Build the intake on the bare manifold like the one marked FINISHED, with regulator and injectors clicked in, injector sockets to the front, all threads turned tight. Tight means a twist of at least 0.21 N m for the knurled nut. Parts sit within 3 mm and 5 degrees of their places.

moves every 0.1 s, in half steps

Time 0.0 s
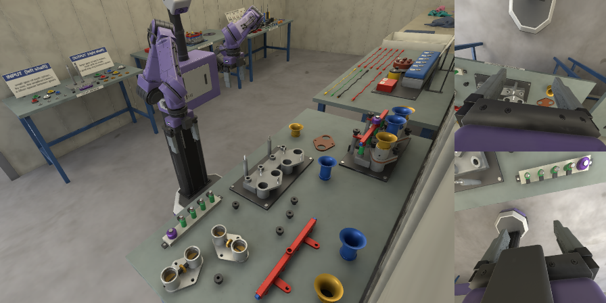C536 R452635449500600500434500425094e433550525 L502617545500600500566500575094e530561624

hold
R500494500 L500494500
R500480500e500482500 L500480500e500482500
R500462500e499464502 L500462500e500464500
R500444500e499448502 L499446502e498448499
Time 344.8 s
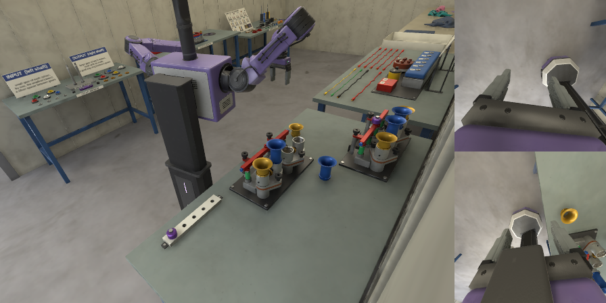C536 R562637585500600500570500429083e564552506 L430657676500600500567500426078e363581629

B500500458
R498498495 B500500452
L501498498 B500500447
R501500498500502500500 B500500441
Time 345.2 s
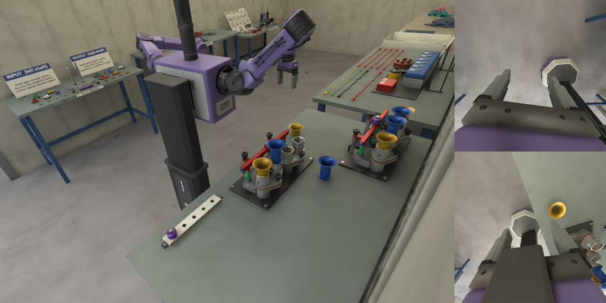C536 R568637569500600500560500420083e561552491 L449657677500600500557500418078e378580640

R503502499 B500500436
L503500499 B500500431
B500500427
B500500424
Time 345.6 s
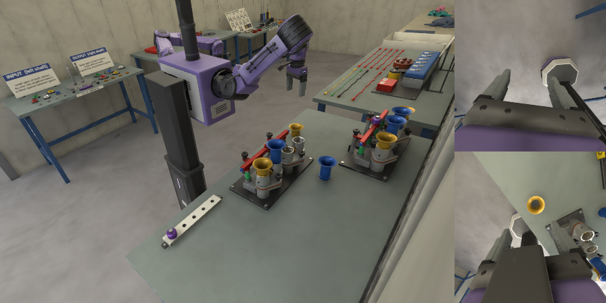C536 R575638545500600500543500410083e552552470 L479657674500600500540500408078e401580651

B500500421
B500500417
B500500414
B500500412
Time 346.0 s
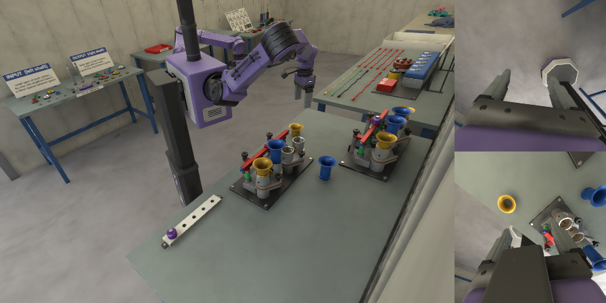C536 R575638515500600500520500402083e536552447 L512657663500600500518500402078e432580659

B500500411
B500500410
B500500409
R498498499 B500500409
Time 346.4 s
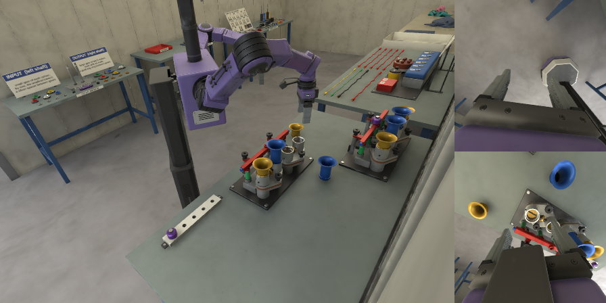C536 R570638487500600500498500400083e513552428 L541657645500600500496500400078e466580659

B500500409
B500500410
B500500411
B500500413
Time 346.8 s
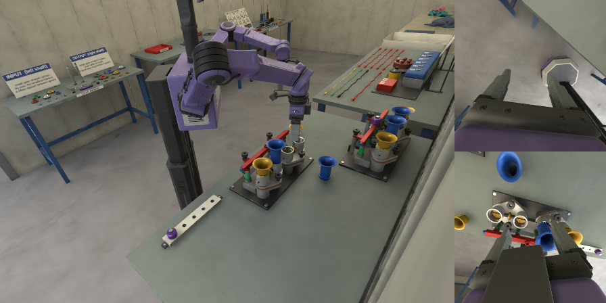C536 R553637454500600500470500405083e485552414 L571657613500600500467500406078e499580650

B500500416
B500500419
B500500422
B500500425
